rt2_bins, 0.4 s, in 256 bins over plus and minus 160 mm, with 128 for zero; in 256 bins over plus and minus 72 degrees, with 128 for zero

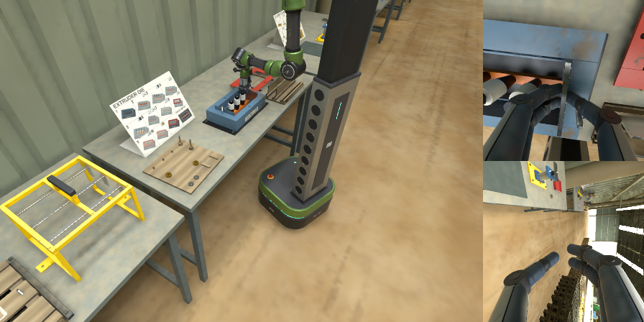R 263 -662 1246, 35 -87 -34, 13 -32 94, 12, tips 0 -15 146, 12 14 147, -12 14 146. L 349 234 948, -9 4 -100, 35 -93 -7, 2, tips 0 11 144, 12 -8 146, -12 -8 146. Base. Camera -912 1248 1846, 58 -45 -68, -61 -79 1

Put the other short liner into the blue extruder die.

0 128 128 128 128 128 128 231 128 128 128 128 128 128 128 128 128 128 128 126 129 128 128 255 128 128 128 128 128 128 128 128 128 128 128 128
